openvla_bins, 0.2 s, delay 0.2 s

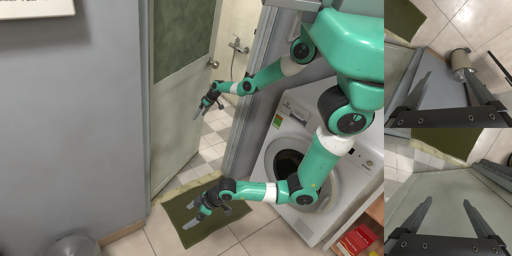R 44 -74 1512, -42 64 64, -63 30 -71, 80. L -16 352 990, -56 59 58, -15 62 -77, 80. Base. Camera 1538, 10 -77 -63

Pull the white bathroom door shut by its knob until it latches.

131 114 131 124 136 157 255 128 128 128 128 128 128 255 128 128 128
